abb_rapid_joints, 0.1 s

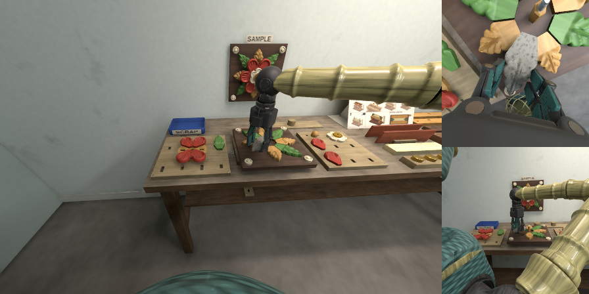R joints 121 27 77 107 -64 -84 -81, 641 26 62, 0 0 -100, -41 -91 0, 52. Torso joints 413. Camera 133 25 405, 76 24 -60, 30 -96 0
MoveAbsJ [120.5,27.4,77.0,107.1,-63.9,-84.0,-80.6], vmax, fine, tool0;
g_MoveTo 51.7;
Set_torso [413.1];

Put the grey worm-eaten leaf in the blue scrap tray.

MoveAbsJ [121.3,24.4,77.5,104.0,-63.1,-84.4,-78.5], vmax, fine, tool0;
g_MoveTo 35.6;
